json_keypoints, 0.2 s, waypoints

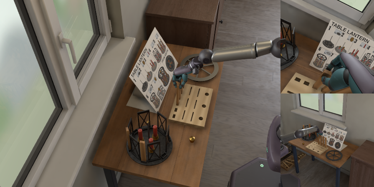R 641 -188 180, 6 26 -96, 100 -6 4, 0, tips 15 35 124, 16 57 125, 6 43 72, -10 40 64, -22 40 57. Base. Camera 411 1055 1631, 22 -60 -77, -96 -28 -5
{"arm": {"points": [634.6, -218.6, 295.8, 631.2, -187.1, 179.6, 651.6, -188.4, 180.5], "thumb": [15.2, 34.7, 124.1], "index": [16.3, 56.9, 125.3], "middle": [6.5, 43.3, 71.9], "ring": [-10.1, 40.1, 63.9], "little": [-21.5, 39.6, 57.2]}, "base": [0.0, 0.0, 0.000]}

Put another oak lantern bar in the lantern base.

{"arm": {"points": [634.9, -218.6, 309.0, 631.7, -187.1, 192.8, 651.9, -188.3, 193.7], "thumb": [16.0, 45.3, 120.6], "index": [18.1, 46.5, 121.4], "middle": [6.5, 43.3, 69.0], "ring": [-10.1, 40.2, 61.0], "little": [-20.5, 40.6, 55.3]}, "base": [0.0, -0.1, 0.000]}
